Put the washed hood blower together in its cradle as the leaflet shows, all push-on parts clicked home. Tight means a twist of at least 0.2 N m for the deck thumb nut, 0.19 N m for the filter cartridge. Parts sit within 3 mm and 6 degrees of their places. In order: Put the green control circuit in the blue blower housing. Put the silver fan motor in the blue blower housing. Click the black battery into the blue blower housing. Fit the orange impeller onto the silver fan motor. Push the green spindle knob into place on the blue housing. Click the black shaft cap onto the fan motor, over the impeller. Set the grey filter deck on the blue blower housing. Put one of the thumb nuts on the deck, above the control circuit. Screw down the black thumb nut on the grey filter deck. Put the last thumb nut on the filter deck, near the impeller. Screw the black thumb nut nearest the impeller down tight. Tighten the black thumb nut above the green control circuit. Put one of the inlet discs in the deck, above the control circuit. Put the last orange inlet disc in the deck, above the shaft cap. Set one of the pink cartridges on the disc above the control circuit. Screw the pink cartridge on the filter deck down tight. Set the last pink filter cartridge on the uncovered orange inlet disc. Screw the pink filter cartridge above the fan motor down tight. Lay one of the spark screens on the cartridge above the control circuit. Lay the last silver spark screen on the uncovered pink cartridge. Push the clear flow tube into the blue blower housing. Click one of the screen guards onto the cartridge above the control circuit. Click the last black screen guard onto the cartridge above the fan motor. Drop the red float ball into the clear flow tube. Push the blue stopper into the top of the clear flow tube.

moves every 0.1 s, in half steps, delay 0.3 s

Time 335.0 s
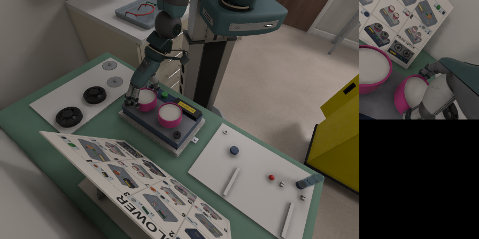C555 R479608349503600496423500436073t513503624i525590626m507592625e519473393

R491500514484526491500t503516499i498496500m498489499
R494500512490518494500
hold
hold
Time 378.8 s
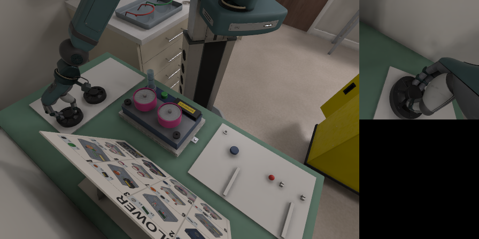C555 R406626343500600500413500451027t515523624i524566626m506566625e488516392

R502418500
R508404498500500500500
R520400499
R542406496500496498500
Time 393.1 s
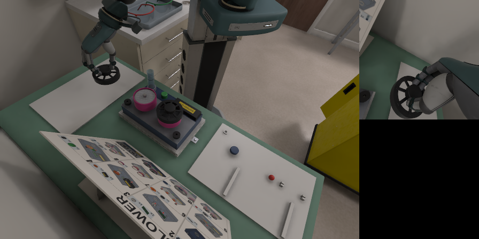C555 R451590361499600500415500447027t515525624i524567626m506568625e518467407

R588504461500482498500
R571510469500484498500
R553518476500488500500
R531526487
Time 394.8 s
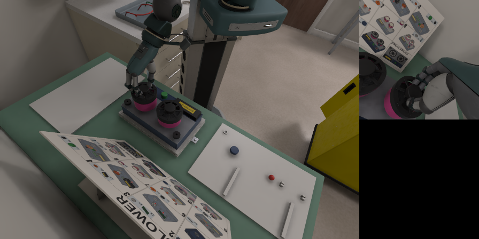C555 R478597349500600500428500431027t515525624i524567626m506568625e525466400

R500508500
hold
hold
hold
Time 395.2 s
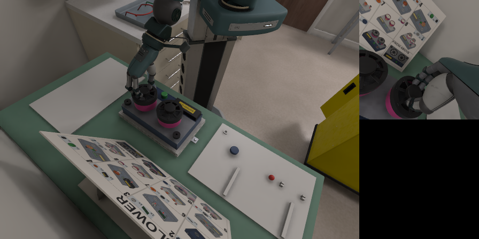C555 R478599349500600500428500431027t515525624i524567626m506568625e524467398

Rt503525492i498487496m499488495
Rt505534487i497482494m499484493
R500502500
R500506500t505536486i497481494m500483493
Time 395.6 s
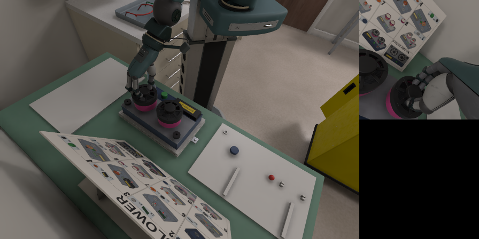C555 R478599349500600500428500431027t515525624i524567626m506567625e524467398

R500510500t504535486
R500510500500500500500
R500514500
R500520500
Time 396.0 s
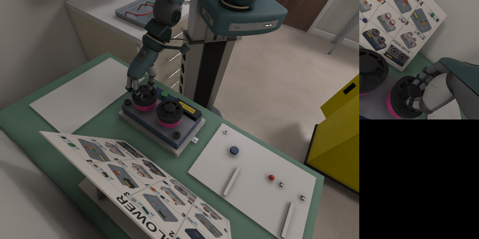C555 R478600349500600499428499431026t516526624i524566625m506567625e524467398

R500520500
R500520500
R500518500
R500512500
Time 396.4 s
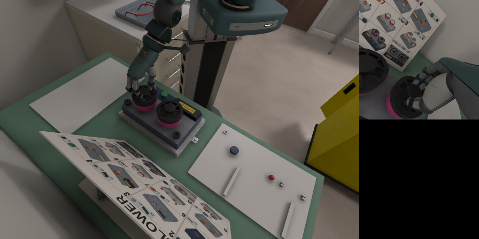C555 R478600349499600499427499431026t516525624i524566625m506566625e523468398

R500508500
R500502500
R500500500
R500500500
hold
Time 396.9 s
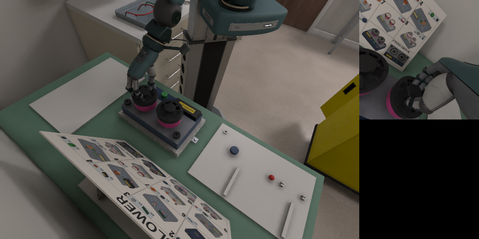C555 R478600349500600499427499431026t516525624i524566625m506567625e523468398

hold
Rt501524492i498487496m499489495
Rt500506499i500497499m500497499
Rt500498500i500502500m500502500
Rt500497500i500504500m501504500
Rt500494500i500507500m500507500
Rt499491500i499510500m500510500
Rt499494500i500507500m500506500
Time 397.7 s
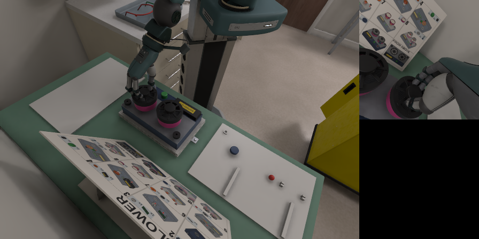C555 R478600349500600499427499431029t516524625i524567626m506568625e523468398

Rt499497500i500503500
Rt500501500
hold
hold
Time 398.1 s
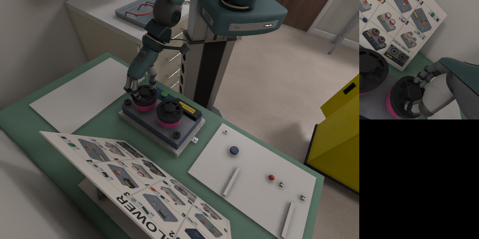C555 R478600349500600500428500431045t515516625i524577626m506577625e523468398

hold
R502482498t500505500i500494500m500495500
R506464496500498500500
R529458485500492500500t500505500i500494500
R555462470500486500500t500505500i500496500m500495500
R578476457500478500500t500502500m500499500
R592492447500474500500t501513497i499492498m500493498
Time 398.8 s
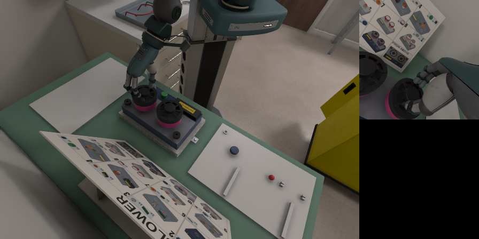C555 R479596349500600499428499431038t515520625i524573626m506573625e526465400

R598500444500472498500t500505499i499496499m500498499
R600502442500472498500t501514496i499493498m500493498
R602500442500472498500t499495501i500504501m500501501
R604500442500472498500
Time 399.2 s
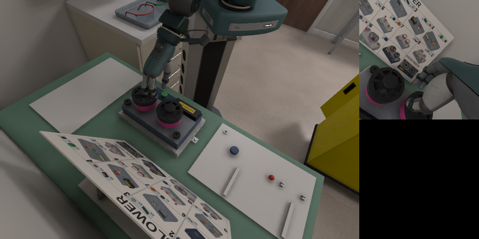C555 R496591340499600500441499419024t516528624i524566625m506568624e537461399

R604500442500472500500
R604502442498472500500
R604502442500472498500
R604500442500474498500
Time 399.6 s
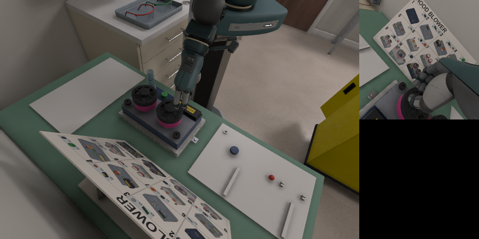C555 R517591328500600500459500409025t515528624i523567625m506567625e544462395

R606500442500474498500
R606500444498474498500
R606500444498476500500
R604502444500476498500
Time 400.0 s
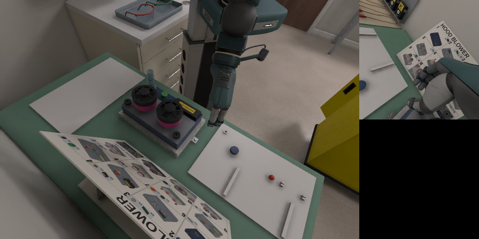C555 R537591316500600500479500402028t515525624i523568625m506568625e551464389

R604502444500478498500
R604504444498478498500
R600518448498480500500
R594536451500482500500
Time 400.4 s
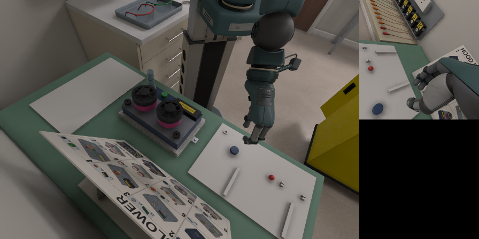C555 R556591306499600501495501400028t515525624i523568625m506568625e557466385

R580562459500486498500
R561582468498490498500
R537588481498494500500
R518580491
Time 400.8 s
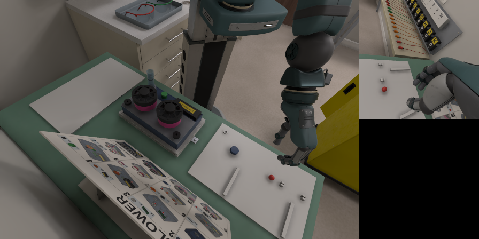C555 R576595295499600501510501400028t515525624i523568625m506568625e565472376

R508564496
R504544500
R500522500
R500508502500500500500
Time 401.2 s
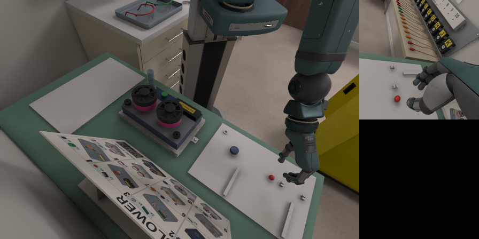C555 R585614290499600501515501401028t515525624i523568625m506568625e570488364

hold
R500500500
R500502500
R500514498
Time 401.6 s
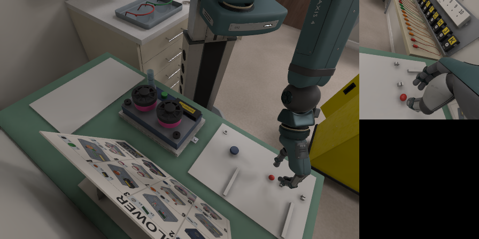C555 R585618290500600501515501401028t515525624i523568625m506568625e571490362

R500528496498500500500
R500538498
R500540498
R500536500
R500530502
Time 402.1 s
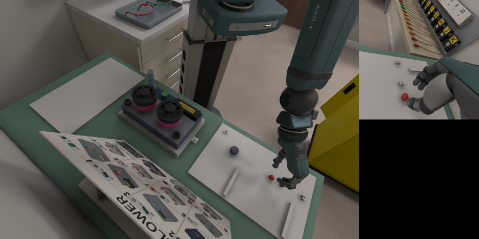C555 R585622289500600500515500401028t515525624i523568625m506568625e571494360

R500522500
R500516500
hold
hold
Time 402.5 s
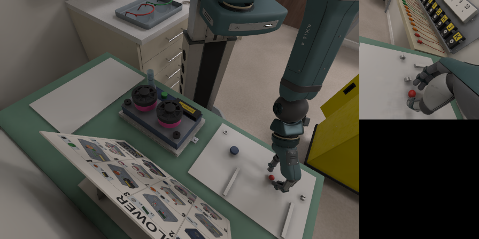C555 R585629289500600500515500401028t515525624i523568625m506568625e571498357

hold
Rt500505500i500495500m500496500
hold
Ri500495500m500496500
Rt500504500i500495500m500496500
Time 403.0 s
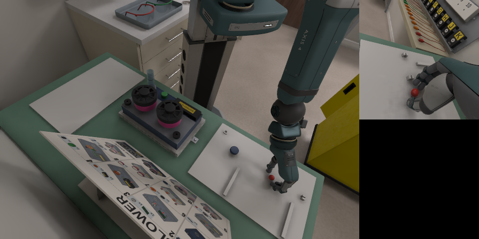C555 R585631289500600500515500401028t515525624i523568625m506568625e571500357

Ri500495500m500496500
Rt500503500i500495500m500496500
Rt500503500i500494500m500496500
Rt500499500i500499500m500496500
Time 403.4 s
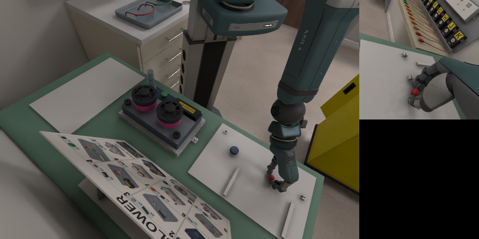C555 R585631289500600500515500401016t515531624i523562626m506563625e571500357

Rt500502499i500498499m500500499
Rt501507498i499497498m500499499
hold
Rt501506499i500498500
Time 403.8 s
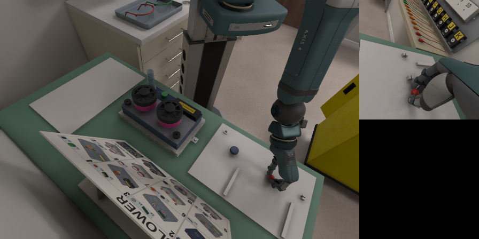C555 R585631289500600500515500401013t515530624i524558626m507559625e571500357

Ri500498499
Rt500504499
Ri499497499
hold
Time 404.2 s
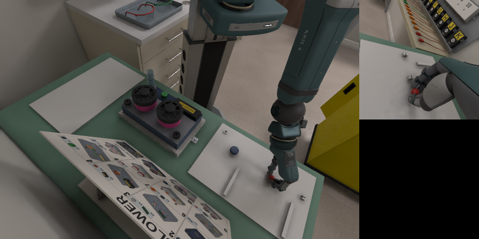C555 R585631289500600500515500401012t515533624i524559626m507560625e571500357

Rt500505498m500497499
R500492500t501506499i499496499
R500476500
R500452500
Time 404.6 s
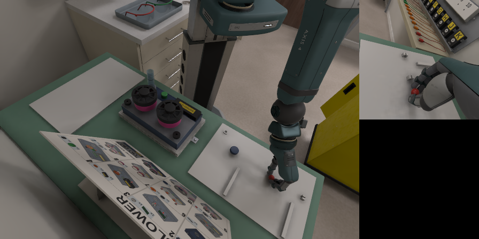C555 R585631289500600500515500401012t515533624i524559625m507560625e571500357

R500428500
R498412500
R496402502500502500500t501507498
R490400508
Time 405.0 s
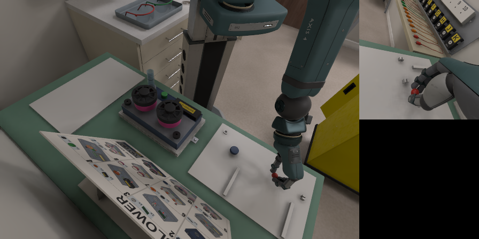C555 R585624289500600499515499401011t515533624i524558625m507560625e571495359

R479402517500504500500
R461414531502508500500m499497499
R442434546502510500500
R430456555500514500500
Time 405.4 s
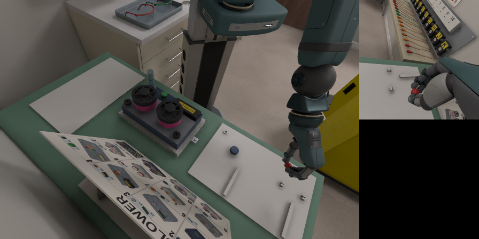C555 R583600291500600499513499401011t515533624i524558626m507560625e568477372

R422478561500516500500
R416492565502516500500
R414498565502518500500
R414500565502520500500
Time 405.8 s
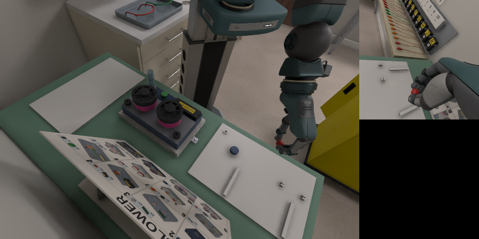C555 R571590301500600499505499400011t515533624i524558626m506560625e564468382

R413502567502520500500
R411502567502522502500
R411502567502522502500
R411500567502524502500
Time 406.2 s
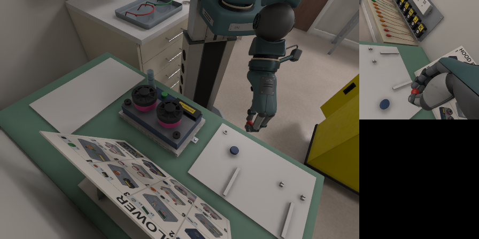C555 R552589317500600499489499401011t515533624i523558626m506560625e556462392

R409500567500526500500
R409502567500528500500
R409502567502528502500
R409500567502528502500t500507498
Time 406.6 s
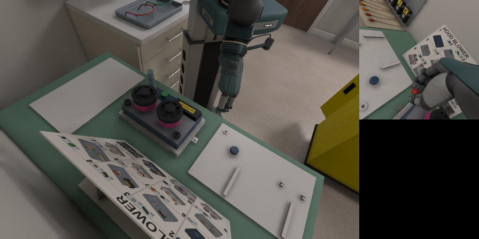C555 R536589329500600500474500403011t515533624i523558626m506560625e551459398

R409500569502530502500
R407500567500532502500
R406502565500532502500
R406502565502532500500
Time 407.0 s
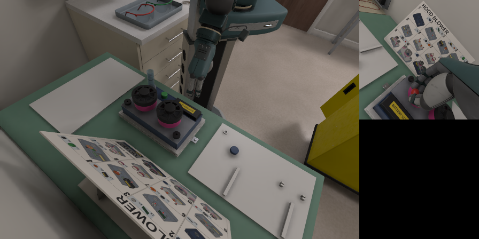C555 R516589345500600500452500413011t515533624i523558626m506560625e545457406

R407502569502530500500
R413500571502530502500
R423500569502528502500
R434500562502524502500
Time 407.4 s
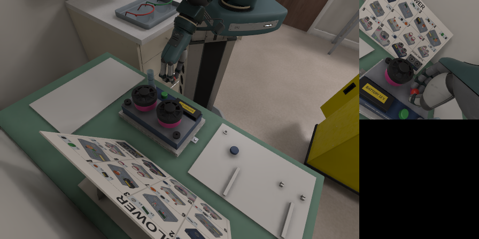C555 R498589358501600500432500426011t515533624i523558626m506560625e539457410

R442500550502520502500
R457506534502514502500
R475516519
R490516510
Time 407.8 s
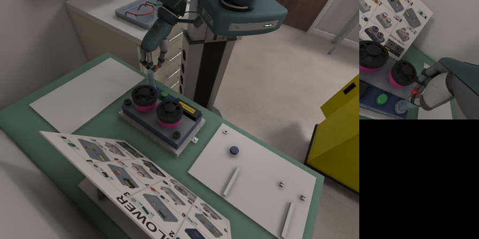C555 R486589369500600500421500438011t515533624i523558626m506560625e536457413

R496508506500502500500
R498502504
hold
hold
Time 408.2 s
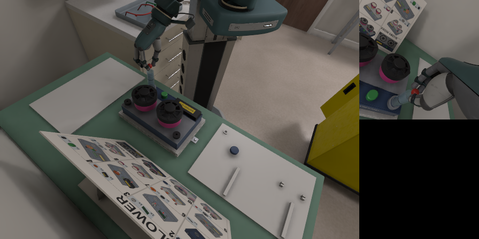C555 R481592373500600501419500442011t515533624i523558626m506560625e532458413

hold
R500502498
R500504496500498500500
R500508496
R500514498
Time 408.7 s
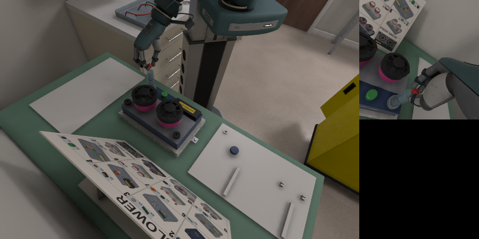C555 R481592373500600500418500442011t515533624i523558626m506560625e532458413

R502514500
R502512500
R500506500
hold
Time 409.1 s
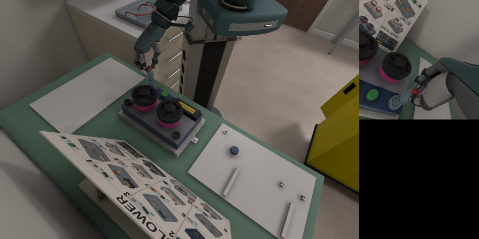C555 R481594372500600501419500442011t515533624i523558626m506560625e529460411

hold
Rt500505498i500497499
Rt500502500i500499500m500499500
Rt500499500i500501500m500501500
Rt500497500i500504500m500503500
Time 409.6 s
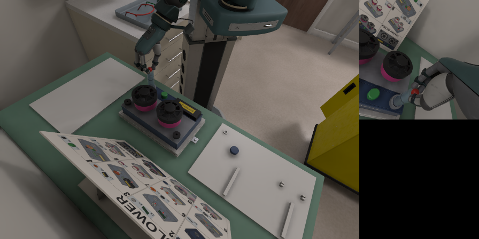C555 R481595372500600501419500442011t515533624i524558626m506560625e528460410

Rt500495500i500506500m500505500
Rt500494500i500508500m500506500
Rt500497500i500505500
hold
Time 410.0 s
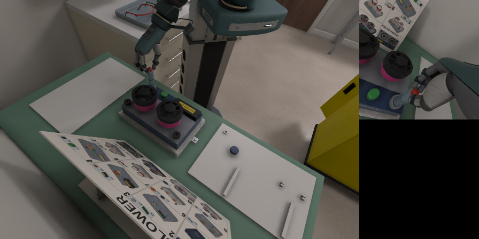C555 R481595372500600501419500442015t515531624i524561626m506562625e528460410

hold
Rm501500500
hold
hold
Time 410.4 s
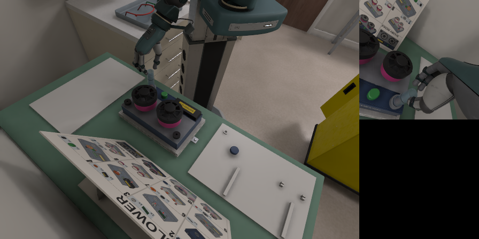C555 R481595372500600501419500442025t515527624i524567626m506567625e528460410

R506492494500498500500t500492500i500508500m500508500
R517484487500494500500
R539486471500486500500
R560494454500480500500m500502500
R570500439500474500500
R577500431500470500500
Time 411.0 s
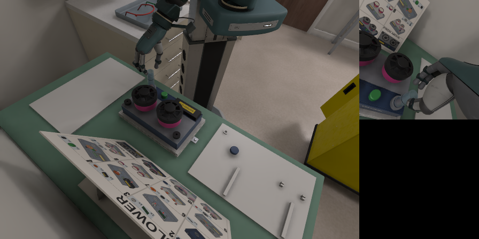C555 R483593371500600501420500440035t515522624i524572626m507572625e531459411

R585500431500470500500
R589500431498470500500
R593500433498468500500
R594500435500468498500
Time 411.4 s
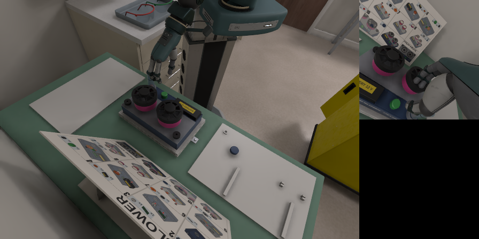C555 R496593360499600501433500426040t515519624i524574626m507574625e536458407

R593498433500470498500
R593498431498470498500
R593500431498470498500
R593502431500472498500
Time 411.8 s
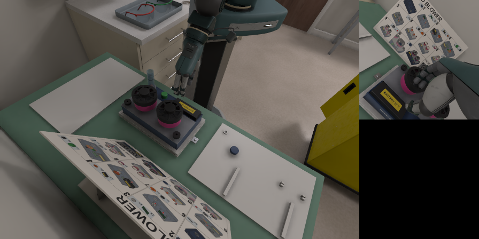C555 R517593345499600501454501411040t515519624i524574626m507574625e544459401

R591502431500474498500
R591504433498474498500
R590516435498476500500
R584532437498478500500
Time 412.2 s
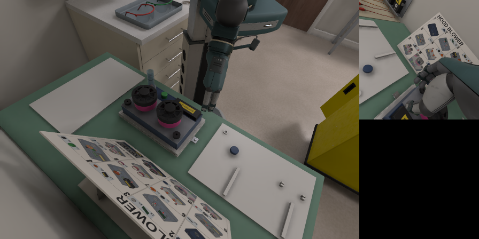C555 R532593333499600501471501404040t515519624i524574626m507574625e549460396

R572556449500482498500
R558574460500488498500
R537578475498492498500
R521572487498496500500
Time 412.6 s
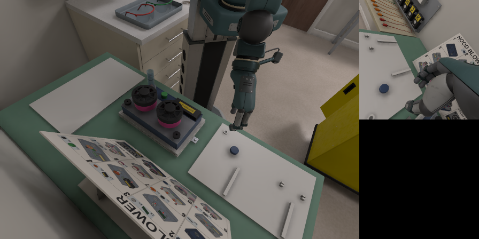C555 R552598318499600501491501400040t515519624i524574626m507574625e555467383

R510558496
R504540498
R502520500
R500506500
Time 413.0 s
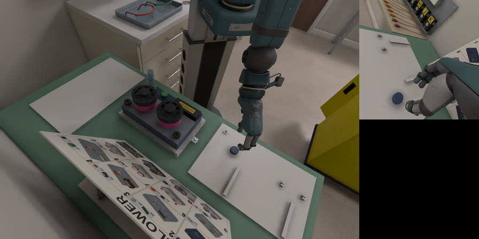C555 R558612313500600501496501400040t515519624i524575626m507574625e557476372

hold
hold
R500514498
R500528498498500500500
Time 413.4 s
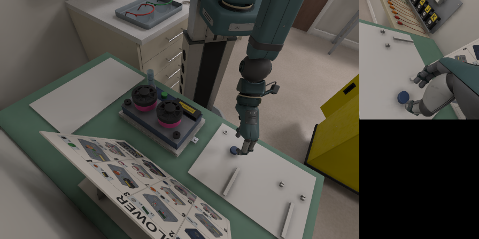C555 R558617313500600500496500400040t515519624i524575626m507574625e557481368

R500538498
R500540498
R500538500
R500530500
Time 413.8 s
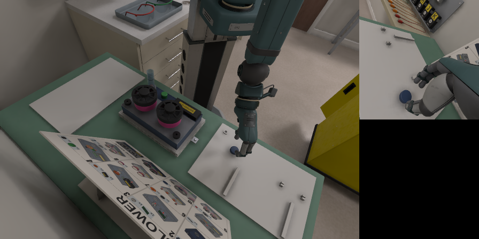C555 R558623313500600500496500400040t515519624i524575626m507574625e557485365

R500522502
R500514500
R500508500
hold
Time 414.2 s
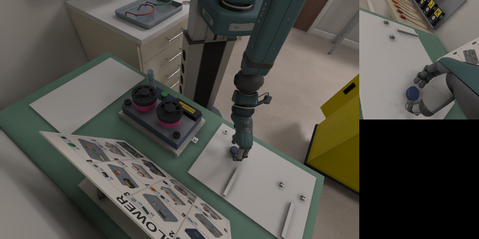C555 R558629312500600500496500400040t515519624i524575626m507574625e557490361

R500500500
hold
Rt500505500i500494500m500495500
hold
Rt500505500i500494500m500495500
Rt500504500i500494500m500495500
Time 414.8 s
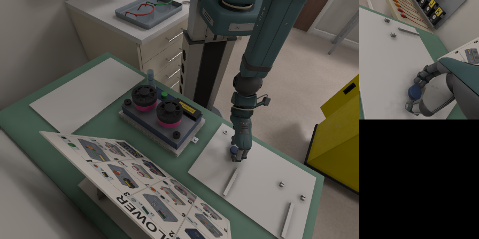C555 R558630312500600500496500400039t515520624i524574626m507574625e557492360

Rt500504500i500494500m500495500
Rt500504500i500494500m500495500
Rt500499500i500498500m500495500
Rt501502499i500497499m500499499
